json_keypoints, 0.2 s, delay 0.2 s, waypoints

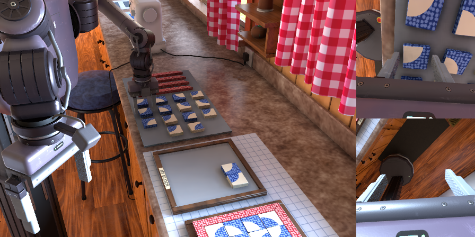R 468 -336 361, 0 0 -100, 0 -100 0, 110. L 143 426 35, 0 0 -100, 71 71 0, 60. Base. Camera 826 -625 762, -39 76 -53, 90 44 -2
{"right": {"points": [467.9, -335.8, 480.8, 467.7, -270.7, 360.9, 467.7, -400.7, 360.8]}, "left": {"points": [143.2, 426.0, 155.4, 171.0, 454.4, 35.4, 114.8, 398.1, 35.4]}, "base": [0.0, 0.0, 0.000]}

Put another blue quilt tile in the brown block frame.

{"right": {"points": [468.1, -335.9, 480.7, 468.0, -270.8, 360.8, 468.0, -400.8, 360.7]}, "left": {"points": [144.1, 426.8, 147.6, 171.9, 455.2, 27.6, 115.8, 398.8, 27.6]}, "base": [-0.1, 0.1, 0.000]}
